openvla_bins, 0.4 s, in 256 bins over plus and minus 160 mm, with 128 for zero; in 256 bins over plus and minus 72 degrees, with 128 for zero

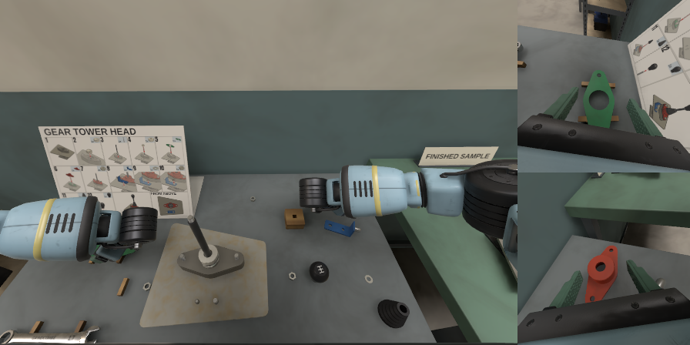R 278 84 633, 68 16 71, 50 62 -61, 80. L -417 191 542, -75 36 56, 17 -71 68, 88. Base. Head 0 46. Camera 1336, 0 -70 -72

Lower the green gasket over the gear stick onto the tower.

128 128 128 128 128 128 185 125 134 131 128 128 128 203 128 128 128 128 128
